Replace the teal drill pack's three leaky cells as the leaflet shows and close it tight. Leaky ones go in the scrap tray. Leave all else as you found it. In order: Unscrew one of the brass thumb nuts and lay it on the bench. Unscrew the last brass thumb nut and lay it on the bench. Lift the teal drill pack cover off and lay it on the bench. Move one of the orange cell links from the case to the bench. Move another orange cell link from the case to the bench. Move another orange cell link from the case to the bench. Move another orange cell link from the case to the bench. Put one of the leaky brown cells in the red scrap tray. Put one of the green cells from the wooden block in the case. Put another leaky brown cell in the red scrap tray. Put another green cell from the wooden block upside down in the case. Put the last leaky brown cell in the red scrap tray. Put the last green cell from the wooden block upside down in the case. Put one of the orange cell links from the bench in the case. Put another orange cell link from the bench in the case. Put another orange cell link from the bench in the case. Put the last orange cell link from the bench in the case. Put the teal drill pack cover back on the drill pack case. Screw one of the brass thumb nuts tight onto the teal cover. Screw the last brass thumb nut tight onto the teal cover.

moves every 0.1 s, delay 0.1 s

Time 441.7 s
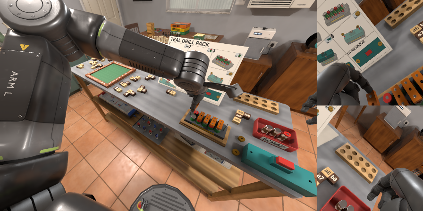C547 R611571297500600501548500588022t515521624i515573626m507543574r490540566l479539560e633555212 L537586325499600500441499419028t515483624i516425625m507455563r490457556l478459551e447515314 E518540

L501519500
L499515499
L498509499
hold
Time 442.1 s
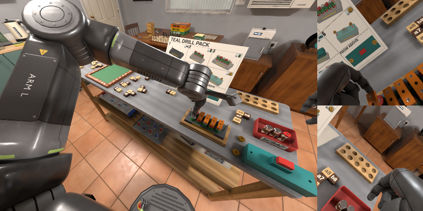C547 R611571297500600500548500588022t515521624i515573626m507543574r490540566l479539560e633555212 L540594325500600500441500419028t515483624i516425625m507455563r490457556l478459551e451519316 E518540

L499500499
hold
Lt501485498i501515497
hold
L499501500501500500500
